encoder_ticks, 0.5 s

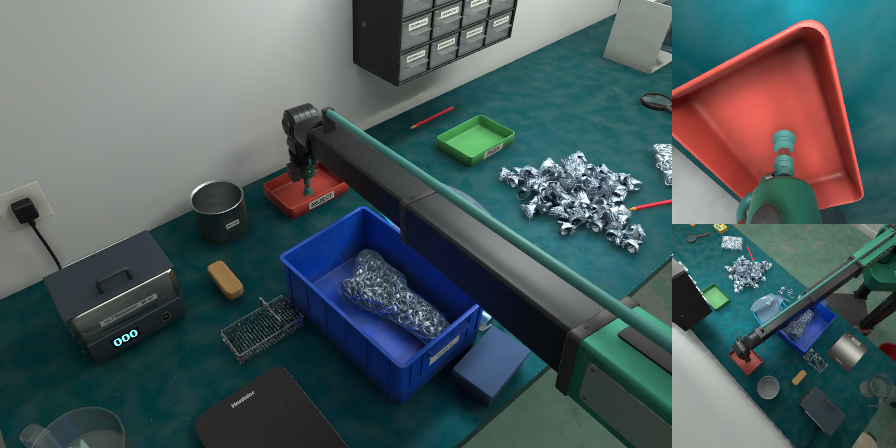R joints -38 83 293 293 0 -83 -87, 889 646 4, 0 0 -100, -82 -57 0, 40. Torso joints 579. Camera -62 425 798, 73 12 -68, 13 -99 -4
1620,2991,293,293,2046,1105,1056,40,579

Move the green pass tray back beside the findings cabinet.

1620,2996,292,292,2046,1100,1056,40,579
